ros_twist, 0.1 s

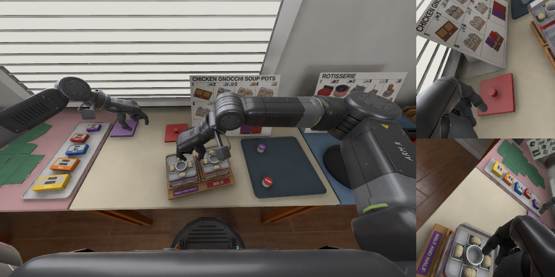R 324 55 171, 0 0 -100, 0 100 0, 19, tips 15 23 124, 15 72 125, 6 43 73, -10 41 64, -21 39 59. L 489 291 162, 1 -1 -100, -50 87 -1, 33, tips 15 -13 124, 15 -80 125, 6 -43 74, -10 -41 66, -21 -39 60. Base. Head -1 50. Camera 85 2 587, 62 -1 -79, -1 -100 0

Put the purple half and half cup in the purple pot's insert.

right_twist: {linear: {x: 0.092, y: -0.217, z: -0.046}, angular: {x: 0.02, y: 0.00, z: -0.68}}
right_gripper: {position: 0.019}
right_thumb: {thumb_x: 0.000, thumb_y: 0.000, thumb_z: 0.000}
right_index: {index_x: 0.000, index_y: 0.000, index_z: 0.000}
right_middle: {middle_x: 0.000, middle_y: 0.000, middle_z: 0.000}
right_ring: {ring_x: 0.000, ring_y: -0.001, ring_z: 0.010}
right_little: {little_x: 0.000, little_y: 0.000, little_z: 0.000}
left_twist: {linear: {x: 0.000, y: 0.000, z: 0.000}, angular: {x: 0.00, y: 0.00, z: 0.00}}
left_gripper: {position: 0.034}
left_thumb: {thumb_x: 0.000, thumb_y: 0.000, thumb_z: 0.000}
left_index: {index_x: 0.000, index_y: 0.000, index_z: 0.000}
left_middle: {middle_x: 0.000, middle_y: 0.000, middle_z: 0.000}
left_ring: {ring_x: 0.000, ring_y: 0.000, ring_z: 0.000}
left_little: {little_x: 0.000, little_y: 0.000, little_z: 0.000}
cmd_vel: {linear: {x: 0.000, y: 0.000}, angular: {z: 0.00}}
head: {pan: 0.00, tilt: 0.00}
